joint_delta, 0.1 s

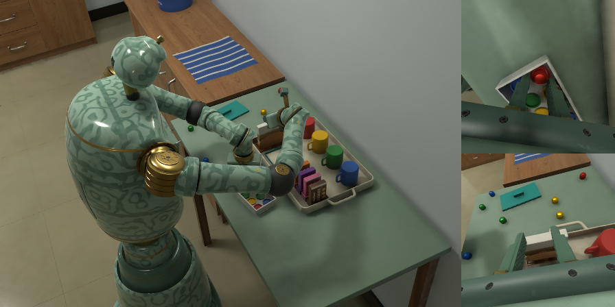R joints 81 22 -79 80 -84 55 -64, 553 59 949, 1 83 -56, 100 -1 0, 39. L joints 59 -2 -73 94 100 -136 10, 376 -74 823, 0 0 -100, 83 -56 0, 27. Torso joints 285. Base. Camera -92 -1236 2110, 25 69 -67, 90 -42 -10

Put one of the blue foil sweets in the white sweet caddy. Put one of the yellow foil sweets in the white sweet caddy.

R501500500501500500501500 L531500499516551479538500 B500500500
